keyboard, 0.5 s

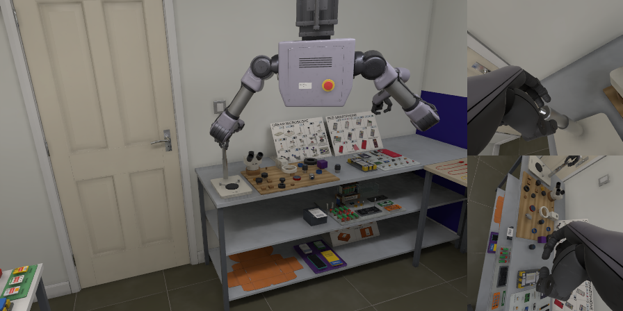R 778 426 1807, 32 91 27, -92 23 33, 4, tips 15 33 108, 22 60 109, 5 44 74, -11 40 66, -27 38 59. L -85 627 1976, 1 100 0, 47 0 -88, 32, tips 15 -23 124, 23 -70 125, 5 -70 126, -11 -40 66, -27 -37 59. Base. Camera 1639, -2 33 94, 100 5 0

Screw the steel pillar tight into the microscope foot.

L> a4 w1 q55 x1
